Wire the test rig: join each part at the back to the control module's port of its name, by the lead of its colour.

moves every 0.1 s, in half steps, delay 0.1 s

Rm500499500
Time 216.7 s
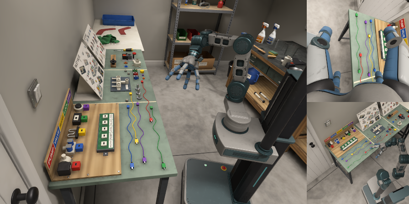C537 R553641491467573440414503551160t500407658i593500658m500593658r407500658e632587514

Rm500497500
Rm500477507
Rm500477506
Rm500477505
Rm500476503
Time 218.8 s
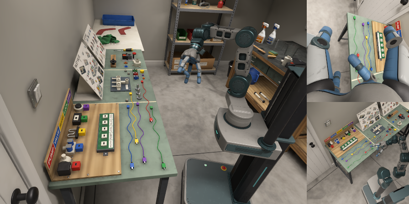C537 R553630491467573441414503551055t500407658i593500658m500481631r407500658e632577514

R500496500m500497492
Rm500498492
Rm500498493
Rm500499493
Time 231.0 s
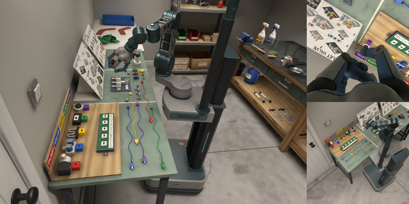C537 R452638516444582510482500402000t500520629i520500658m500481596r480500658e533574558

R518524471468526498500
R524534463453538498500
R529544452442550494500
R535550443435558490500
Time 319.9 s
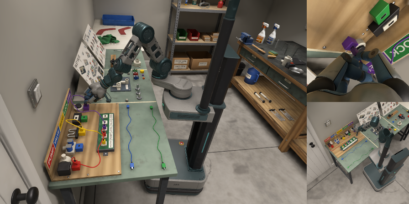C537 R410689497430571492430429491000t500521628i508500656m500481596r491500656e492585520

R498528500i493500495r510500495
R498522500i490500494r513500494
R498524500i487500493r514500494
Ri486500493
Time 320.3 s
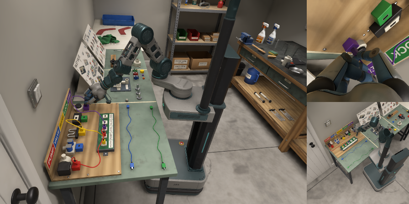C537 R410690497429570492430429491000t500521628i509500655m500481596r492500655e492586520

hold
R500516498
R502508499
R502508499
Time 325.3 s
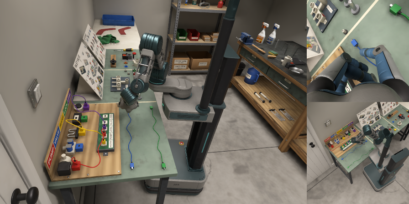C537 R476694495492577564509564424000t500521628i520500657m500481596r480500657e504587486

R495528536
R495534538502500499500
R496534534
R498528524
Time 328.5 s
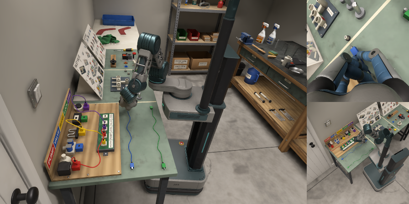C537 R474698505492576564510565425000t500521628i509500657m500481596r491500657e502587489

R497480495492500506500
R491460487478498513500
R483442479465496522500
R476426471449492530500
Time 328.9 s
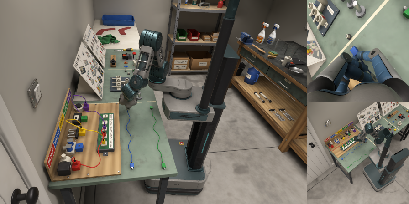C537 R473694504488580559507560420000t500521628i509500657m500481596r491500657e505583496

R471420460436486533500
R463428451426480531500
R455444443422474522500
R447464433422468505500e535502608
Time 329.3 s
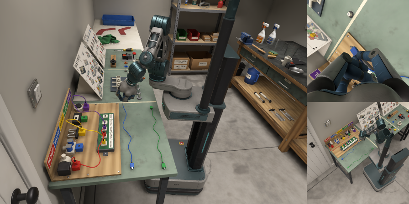C537 R467679494465592517506521402000t500521628i509500657m500481596r491500657e518573528

R439482423423466487500e495508552
R433496421425470469500
R429508422429474455500
R436524434435480448500
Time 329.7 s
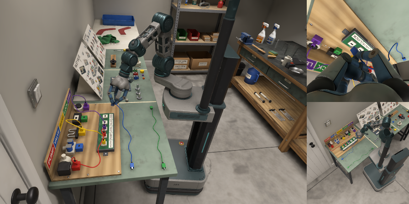C537 R454674475479587455526461412000t500521628i509500657m500481596r491500657e509577539

R448536452443488448500
R466542471457494458500
R482544481471496470500
R492532492484498483500
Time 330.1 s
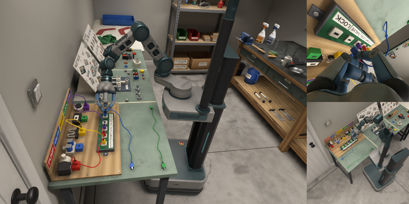C537 R446679465507570429515429431000t500521628i509500657m500481596r491500657e485590538

R496518499
R500508500
hold
hold
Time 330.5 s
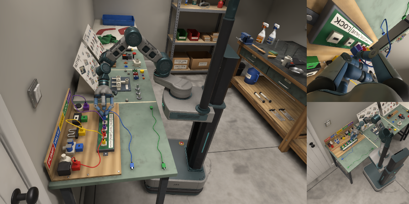C537 R445684464512564424510423437000t500521628i509500657m500481596r491500657e478596538

hold
R500504500498500500500
R500508500
R500514500498500501500
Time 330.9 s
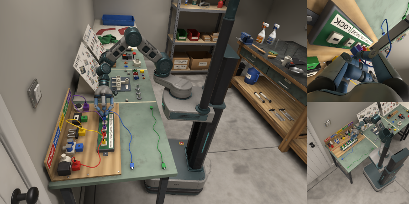C537 R445684464512564424510423437000t500521628i509500657m500481596r491500657e477597538

R500516500498500501500
R500516500
R500516500
R500518498i496500497r505500497
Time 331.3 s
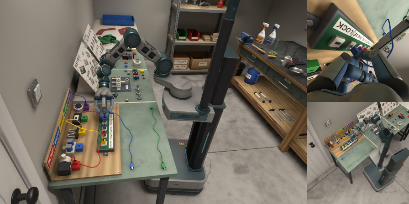C537 R445687464512562423511422438000t500521628i509500657m500481596r491500657e476599538

R501522496i493500495r508500495
R500526494i490500494r512500494
R501528494i486500492r515500492
R501530494i485500493r516500492
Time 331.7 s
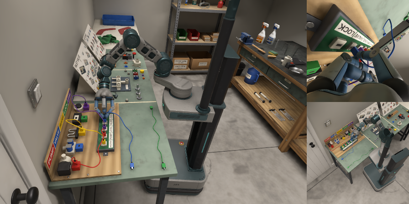C537 R445688464512562422511421439000t500521628i510500656m500481596r491500656e475600538

R502528492i486500494
R501524494
R501524494
R501516496
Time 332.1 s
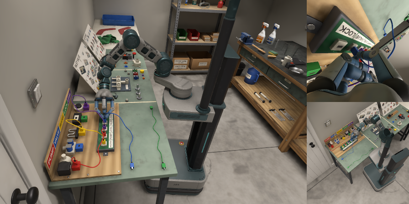C537 R445689464512562422511421439000t500521628i509500656m500481596r491500657e475601538

R500508500
R500508500
hold
Ri494500496r506500496
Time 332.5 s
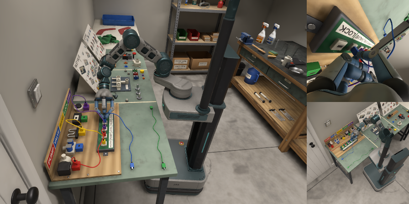C537 R445689464512562423511422439000t500521628i509500657m500481596r491500657e475600538

R500508498i491500493r509500493
Ri489500492r510500493
Ri509500500r491500500
Ri509500500r491500500
Ri509500500r491500500
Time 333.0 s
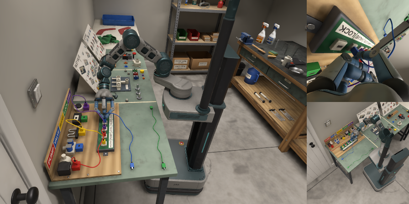C537 R445689464512562423511422439000t500521628i510500655m500481596r491500656e475600538

Ri509500499r491500499
Ri511500501r492500501
Ri505500502r497500502
Ri501500502
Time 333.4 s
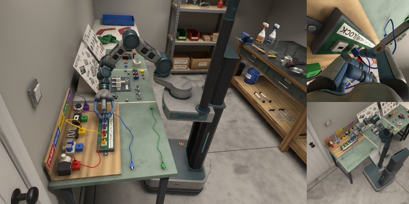C537 R445690464512563423510422438000t500521628i522500655m500481596r479500655e475600538

Ri497500501r502500501
Ri497500501
Rr501500500
hold
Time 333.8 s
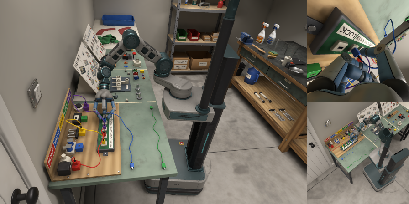C537 R445690464512563423510422438000t500521628i521500657m500481596r480500657e475600538

hold
R499496506
R499490512
R496476526
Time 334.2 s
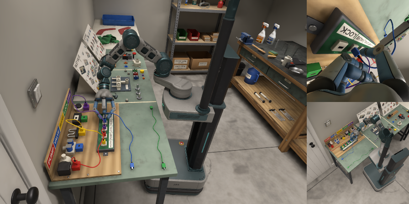C537 R445689465512563423511422438000t500521628i520500657m500481596r480500657e475600538

R495460536500502498500
R494438542502508490500
R494422540505516481500
R495406530509528465500
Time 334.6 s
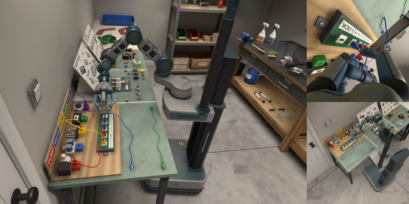C537 R444679472512563423504423437000t500521628i520500657m500481596r480500657e479596543

R498398516510540451500
R505402497513550441500
R513416481514556436500
R527442459515558434500
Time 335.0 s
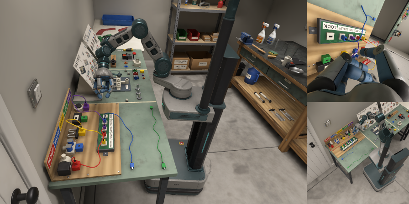C537 R444659474511566425458435437000t500521628i520500657m500481596r480500657e487586544

R540470440515560434500
R553498423514560436500
R561514412514560436500
R564522409514562436500
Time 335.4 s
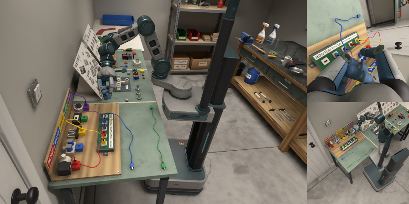C537 R455655459511569428409478465000t500521628i520500657m500481596r480500657e497579534

R564522409514564437500e532488456
R564526411515564440500
R563530413515564440500
R558542416513564439500
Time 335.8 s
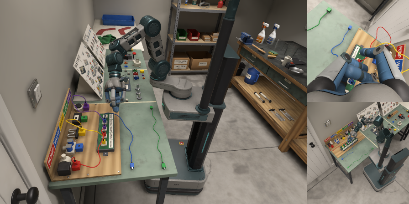C537 R467660442510571431402518504000t500521628i520500657m500481596r480500657e502577527

R555556423513566439500
R551568430513566439500
R546576433513566441500
R543580437512566443500
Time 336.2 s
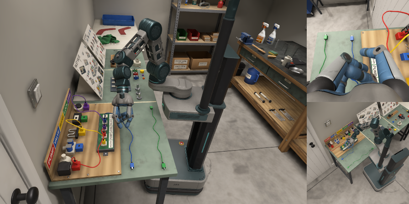C537 R478672426510574433431554549000t500521628i520500657m500481596r480500657e502577513

R541580442513564448500
R535572451511554457500
R526560463508540469500
R516540479505524481500
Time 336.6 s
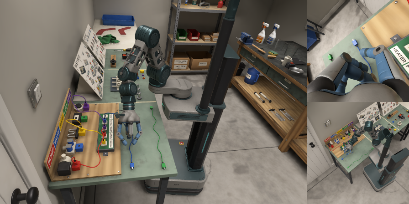C537 R486688414509576436479564574000t500521628i520500657m500481596r480500657e499581495

R508524492502512490500
R503510497
hold
R500500500
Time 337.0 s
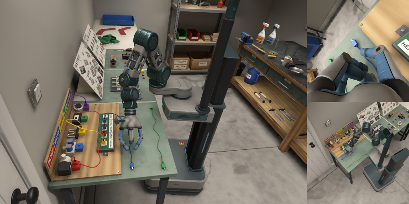C537 R488693412509577437489564576000t500521628i520500657m500481596r480500657e498583488

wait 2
R500506494
R502512484
R505522470
R505528462
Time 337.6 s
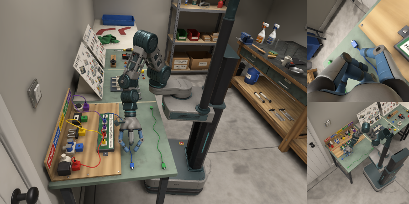C537 R488695409509577437489564576000t500521628i520500657m500481596r480500657e497585484

R505532462
R504532466
R504528476
R501522486
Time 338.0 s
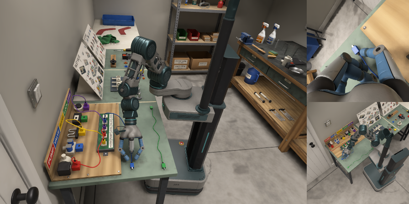C537 R489701403509577437489564576000t500521628i520500657m500481596r480500657e496589477

R501514494498500500500
R500506498
R500502500
hold
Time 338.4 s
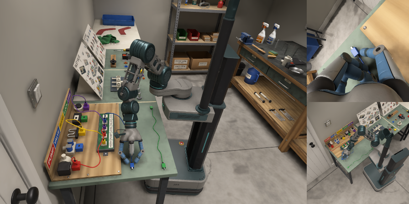C537 R489704401509576436489565575000t500521628i520500657m500481596r480500657e494592474

hold
Ri489500499r510500499
hold
Ri488500498r511500498
Ri492500497r509500498
Ri495500498
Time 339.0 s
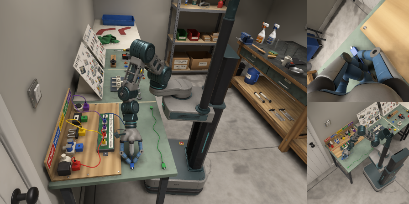C537 R489704401509576436489565576000t500521628i509500656m500481596r490500656e494592474

Ri495500498r506500498
Ri492500496r509500496
Ri488500494r512500494
Ri485500492r515500492
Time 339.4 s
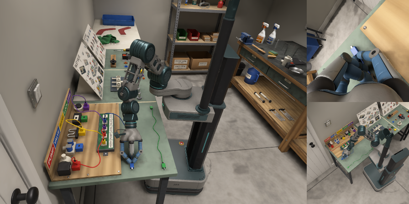C537 R489704401509576436489565576000t500521628i509500657m500481596r491500657e494592474

Ri483500490r517500489
Ri481500489r519500488
hold
hold
hold
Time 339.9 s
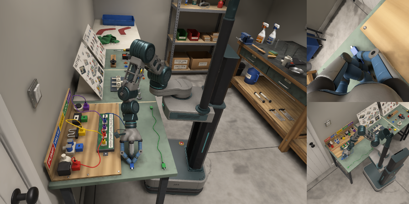C537 R489704401509576436489565575000t500521628i509500657m500481596r491500657e494591474

hold
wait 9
R500492500
R500482500
R500472500
